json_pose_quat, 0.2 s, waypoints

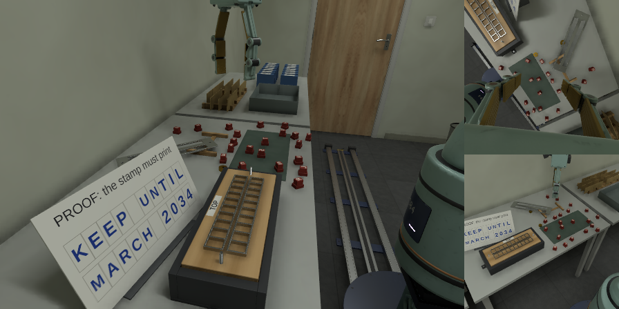R 682 -48 272, -2 2 -100, 78 -62 -3, 115. Base. Camera 511 770 413, 18 -88 -43, -98 -22 3
{"arm": {"position": [0.682, -0.048, 0.272], "rotation": [0.012, -0.900, -0.436, 0.005], "gripper": 0.115}, "base": [0.000, 0.000, 0.000]}

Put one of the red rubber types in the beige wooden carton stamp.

{"arm": {"position": [0.705, -0.080, 0.244], "rotation": [0.000, -0.847, -0.532, 0.000], "gripper": 0.106}}
